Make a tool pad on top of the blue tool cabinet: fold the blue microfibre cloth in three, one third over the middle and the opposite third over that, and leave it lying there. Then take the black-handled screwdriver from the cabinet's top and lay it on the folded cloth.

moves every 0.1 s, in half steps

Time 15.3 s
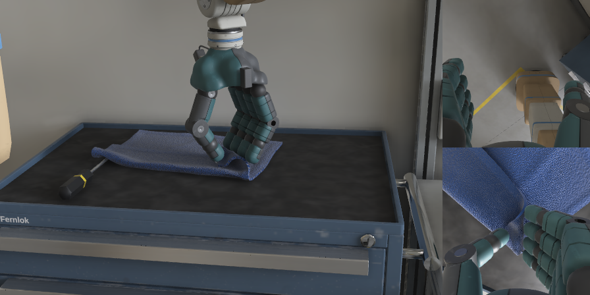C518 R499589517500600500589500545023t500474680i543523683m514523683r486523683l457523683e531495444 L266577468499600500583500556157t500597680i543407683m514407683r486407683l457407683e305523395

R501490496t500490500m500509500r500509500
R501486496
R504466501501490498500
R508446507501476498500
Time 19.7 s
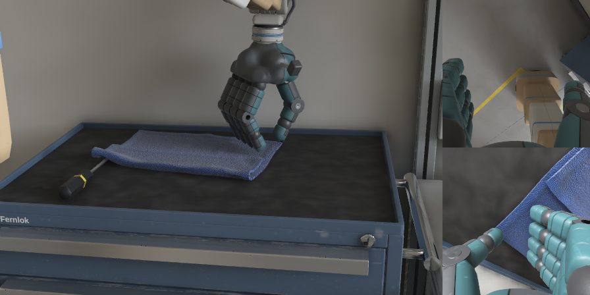C518 R517592551495600498409494459042t500464680i543532683m514532683r486532683l457532683e502507471 L266577468499600500583500556157t500597680i543407683m514407683r486407683l457407683e305523394

R498504493
R499506491
R497506490
R497494490
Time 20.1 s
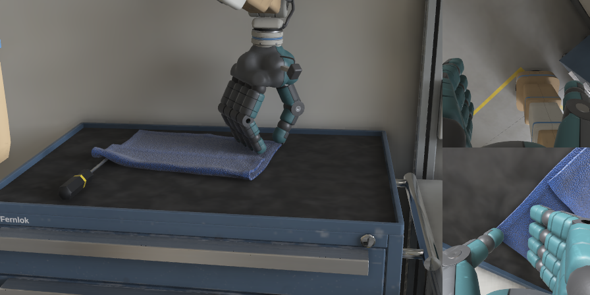C518 R517593551495600499409495459042t500465680i543532683m514532683r486532683l457532683e501508472 L266577468500600500583500556157t500597680i543407683m514407683r486407683l457407683e305523394

hold
Rt500500501
hold
hold
hold
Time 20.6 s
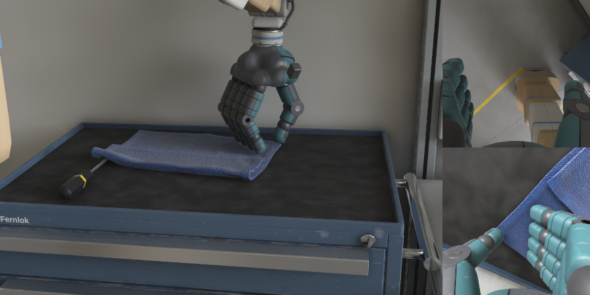C518 R517593551495600499409495459041t500465680i543532683m514532683r486532683l457532683e501508472 L266576468499600500583500556157t500597680i543407683m514407683r486407683l457407683e305523394

R497494490t500502500i500498500m500498500r500498500l500498500
R493496489t500505500i500495500m500495500r500495500l500495500
R493496489
R493494491t500505500i500496500m500496500r500496500l500496500
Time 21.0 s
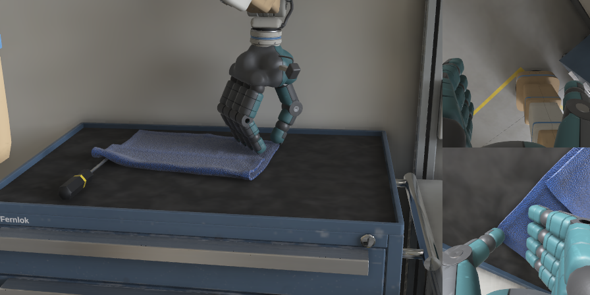C518 R516593550495600499409495459035t500467680i543529683m514529683r486529683l457529683e502508471 L266577468499600500583500556157t500597680i543407683m514407683r486407683l457407683e305523394

R493496491t500505500i500496500m500496500r500496500l500496500
R491496489t500505500i500496500m500496500r500496500l500496500
R491494489t500505500i500496500m500496500r500496500l500496500
R493494491t500505500i500496500m500496500r500496500l500496500
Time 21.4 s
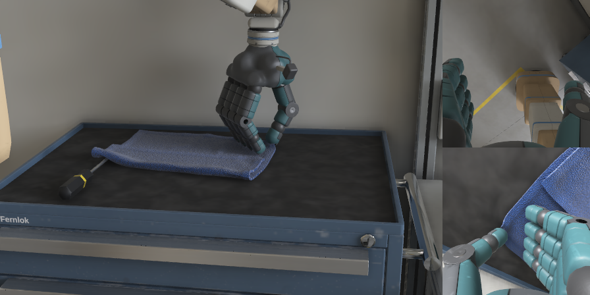C518 R515593550495600499409495459027t500471680i543525683m514525683r486525683l457525683e504509469 L266577468500600500583500556157t500597680i543407683m514407683r486407683l457407683e305523394

R494494492t500505500i500496500m500496500r500496500l500496500
R493496491t500505500i500496500m500496500r500496500l500496500
R493494491t500505500i500496500m500496500r500496500l500496500
R493494491t500505500i500496500m500496500r500496500l500496500
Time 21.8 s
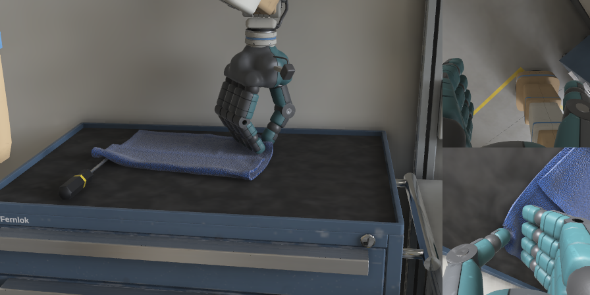C518 R514593549495600498409495459018t500476680i543520683m514520683r486520683l457520683e504509469 L266577468499600500583500556157t500597680i543407683m514407683r486407683l457407683e305523394

R494494492t500504500i500496500m500496500r500496500l500496500
R494494492t500505500i500496500m500496500r500496500l500496500
R494494492i500496500m500496500r500496500l500496500
R494496492t500504500i500496500m500496500r500496500l500496500
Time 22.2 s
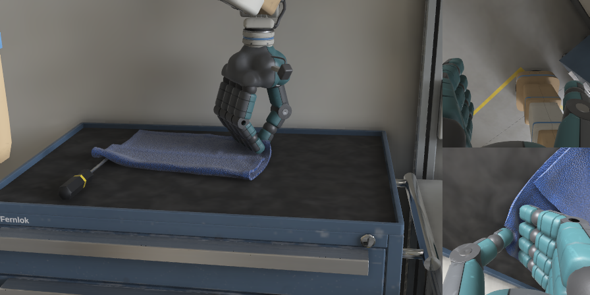C518 R512593549495600499409495459008t500481680i543515683m514515683r486515683l457515683e505510468 L266577468499600500583500556157t500597680i543407683m514407683r486407683l457407683e305523394

Rt500504500i500496500m500496500r500496500l500496500
Rt500504500i500496500m500496500r500496500l500496500
Rt500504500i500496500m500496500r500496500l500496500
R498494495t500505500i500495500m500495500r500495500l500495500
Rt500502500i500495500m500495500r500495500l500495500
Rt500500499i500495500m500495500r500495500l500495500
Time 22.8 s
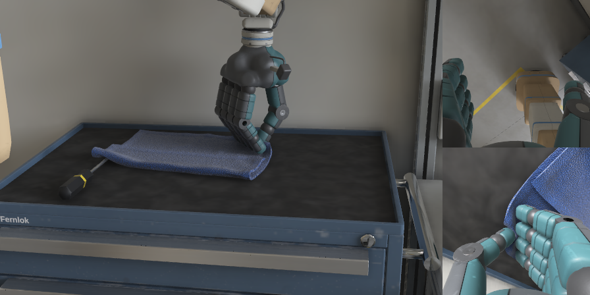C518 R512593548495600498409495459000t500484681i543510684m514510684r486510684l457510684e505510467 L266577468499600500583500556157t500597680i543407683m514407683r486407683l457407683e305523394

Rt500501499i500494499m500494499r500500499l500494499
R498494493t500509497i500496498m500496498r500496498l500496498
R489488490503492499500t500520491i500493496m500493496r500493496l500493496
R475478485503482499500t500530485i500489494m500489494r500489494l500489494
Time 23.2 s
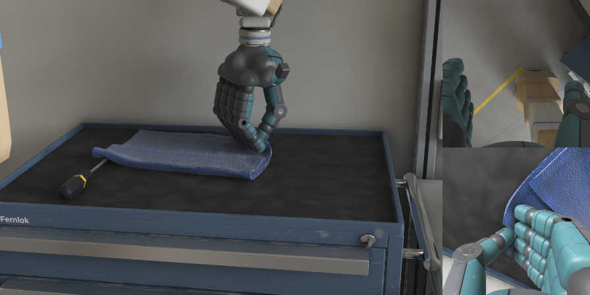C518 R510592548496600499411496455000t500484681i543508684m514508684r486508684l457508684e507510466 L266577468500600500583500556157t500597680i543407683m514407683r486407683l457407683e305523394

R465468479501476498500t500531483i500487494m500487494r500487494l500487494
R457462477501470496500
R453460475501466496500
R452460475501466498500
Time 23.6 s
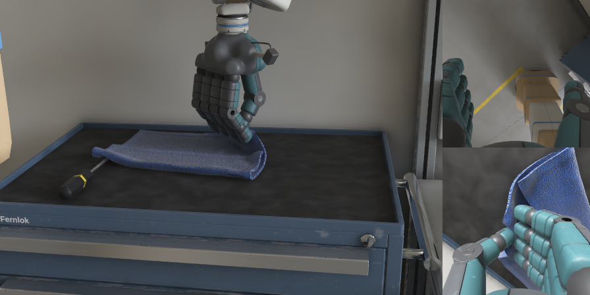C518 R501585543499600499424499435000t500484680i543507683m514507683r486507683l457507683e513508461 L266577468500600500583500556157t500597680i543407683m514407683r486407683l457407683e305523394

R455462478503468499500
R458466479502470501500 L501496496
R466470482500476500500
R474474485500482500500
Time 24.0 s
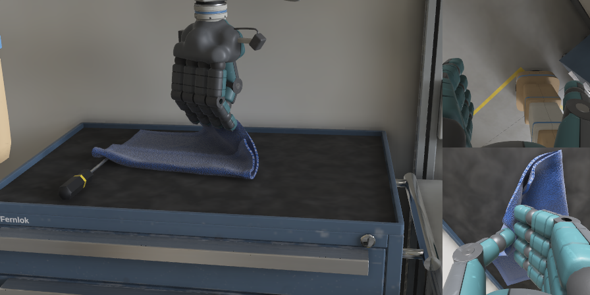C518 R492579539500600500438501421000t500484680i543507683m514507683r486507683l457507683e517505459 L266576468499600500583500556157t500597680i543407683m514407683r486407683l457407683e305523394

R485484488500488500500
R496492494
hold
hold
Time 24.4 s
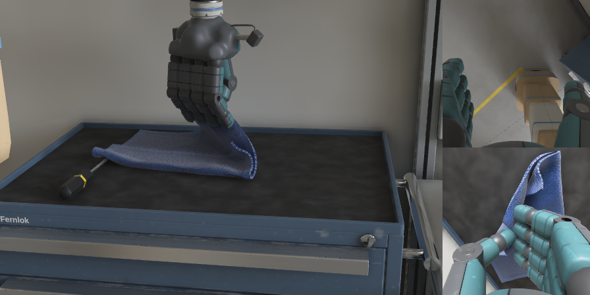C518 R491578539500600500442500419000t500484680i543507683m514507683r486507683l457507683e517505459 L266576468499600500583500556157t500597680i543407683m514407683r486407683l457407683e305523394

hold
hold
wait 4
R486486478500488500500
R472476459500476500500
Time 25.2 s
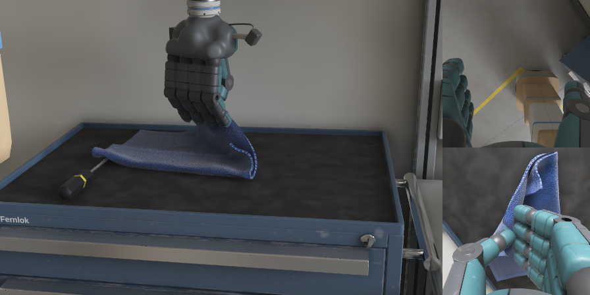C518 R489577536500600500446500416000t500484680i543507683m514507683r486507683l457507683e518504458 L266577468499600500583500556157t500597680i543407683m514407683r486407683l457407683e305523394

R461468442500466500500
R454466431500458500500
R458466424500452500500
R470470422499452502500
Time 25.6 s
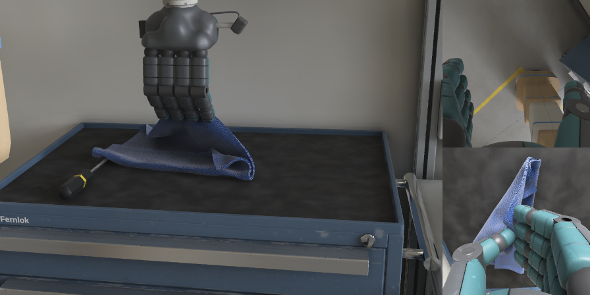C518 R481571523501600501472501404000t500484680i543507683m514507683r486507683l457507683e526494453 L266577468500600500583500556157t500597680i543407683m514407683r486407683l457407683e305523394

R498482419499452502500t500530484
R529496423497452501500
R559510453497462501500
R577522486499472502500
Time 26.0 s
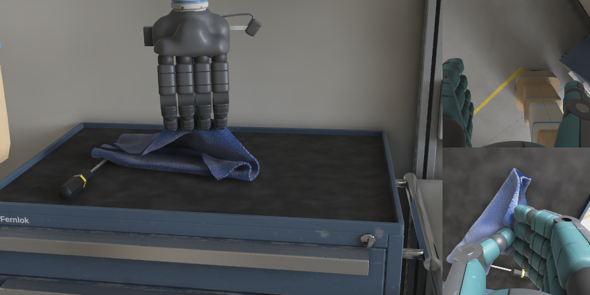C518 R488573509500600500507500400000t500485680i543507683m514507683r486507683l457507683e531468449 L266576468500600500583500556157t500597680i543407683m514407683r486407683l457407683e305523395

R578530508500482500500
R566534517500488500500
R547538518
R530540517501498498500
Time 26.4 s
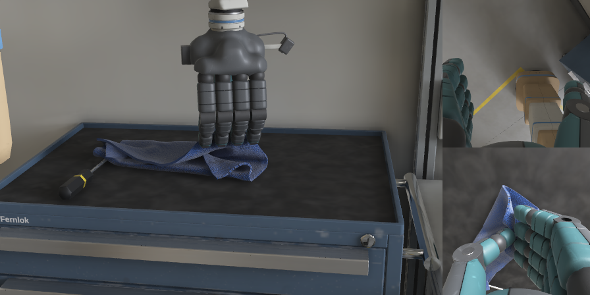C518 R499580514499600500515500401000t500485680i543507683m514507683r486507683l457507683e533477446 L266576468499600500583500556157t500597680i543407683m514407683r486407683l457407683e305523395

R519538517
R511532517
R506516508501500498500
hold
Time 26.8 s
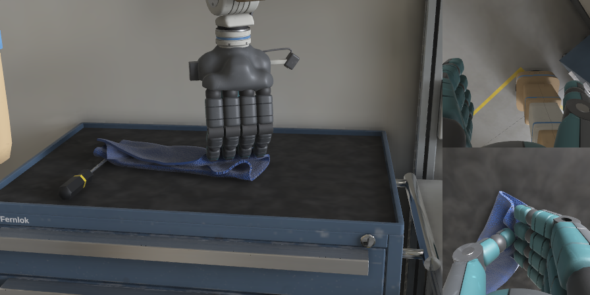C518 R502588518499600499515500401000t500485680i543507683m514507683r486507683l457507683e531492444 L266577468499600500583500556157t500597680i543407683m514407683r486407683l457407683e305523395

hold
R500496494
R503496499500502500500
R510490514500516500500
